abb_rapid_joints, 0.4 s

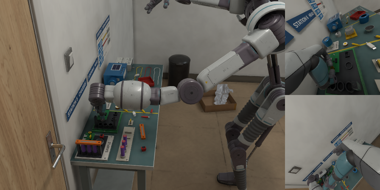R joints 105 36 -60 133 -126 100 -25, 603 26 1373, 46 73 -51, 70 -65 -30, 119, tips 21 -14 152, 30 130 154, 6 130 155. L joints 68 19 -13 44 57 -82 -73, 881 300 838, -1 1 -100, -40 92 1, 5, tips 25 -40 133, 27 -74 135, 9 -55 82. Torso joints 518. Base. Camera 504 1614 1807, 10 -85 -52, -99 -11 -1
T_ROB_R: MoveAbsJ [104.8,36.2,-59.6,133.1,-125.8,100.3,-24.9], vmax, fine, tool0;
T_ROB_R: g_MoveTo 119.0;
T_ROB_R: Set_thumb [21.3,-13.6,151.9];
T_ROB_R: Set_index [29.9,129.6,153.6];
T_ROB_R: Set_middle [5.7,130.2,154.5];
T_ROB_L: MoveAbsJ [68.3,19.1,-13.1,43.9,56.7,-82.3,-72.8], vmax, fine, tool0;
T_ROB_L: g_MoveTo 4.6;
T_ROB_L: Set_thumb [24.5,-40.0,132.7];
T_ROB_L: Set_index [26.7,-74.4,135.4];
T_ROB_L: Set_middle [9.0,-55.5,81.9];
Set_torso [517.6];
Set_base [0.0,0.0,0.0];

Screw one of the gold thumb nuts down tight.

T_ROB_R: MoveAbsJ [104.8,36.1,-59.6,133.1,-125.9,100.4,-24.9], vmax, fine, tool0;
T_ROB_L: MoveAbsJ [53.7,12.9,0.1,69.3,26.0,-72.3,-25.5], vmax, fine, tool0;
T_ROB_L: g_MoveTo 12.0;
T_ROB_L: Set_thumb [24.3,-37.0,133.2];
T_ROB_L: Set_index [26.0,-79.1,135.3];
T_ROB_L: Set_middle [8.5,-54.8,91.3];
Set_base [0.1,0.0,0.0];
